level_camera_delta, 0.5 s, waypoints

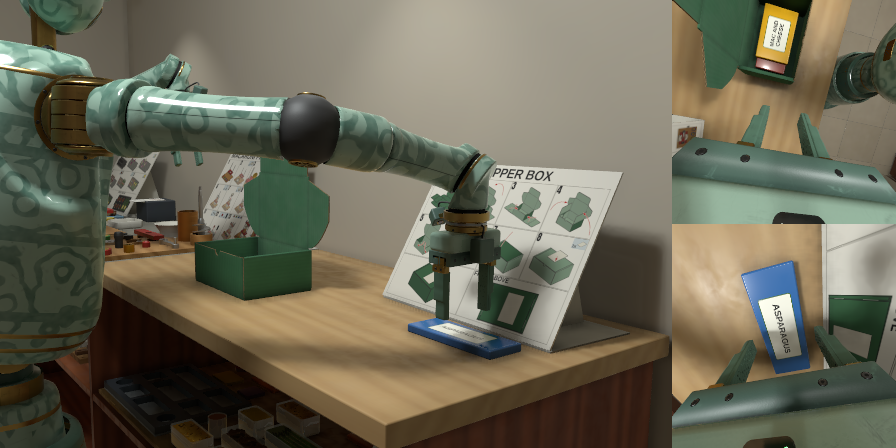R 200 271 1060, 0 100 1, 81 -1 58, 82. L -334 65 1580, 20 94 -28, -81 0 -58, 40. Base. Camera 327, 0 13 99, 100 0 0

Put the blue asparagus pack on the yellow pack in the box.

R499541499500501500501 L500500500 B500500499
